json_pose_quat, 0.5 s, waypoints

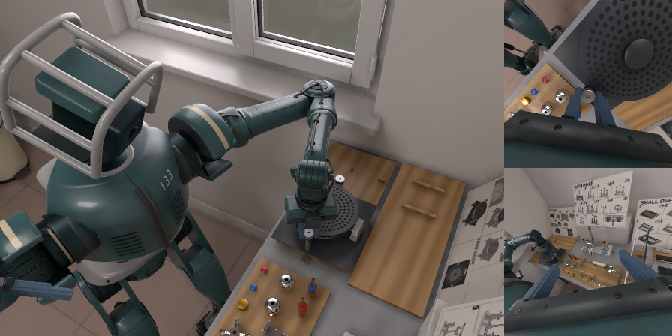R 316 -244 458, 56 68 -47, 73 -67 -10, 110. L 316 287 123, 0 0 -100, 65 76 0, 23. Base. Camera 665 -185 994, -51 45 -74, 71 71 -6
{"right": {"position": [0.316, -0.244, 0.458], "rotation": [0.245, -0.794, -0.321, -0.454], "gripper": 0.110}, "left": {"position": [0.316, 0.287, 0.123], "rotation": [0.001, 0.349, 0.937, 0.001], "gripper": 0.023}, "base": [0.000, 0.000, 0.000]}

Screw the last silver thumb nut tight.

{"left": {"rotation": [0.001, 0.791, 0.611, 0.000], "gripper": 0.014}}
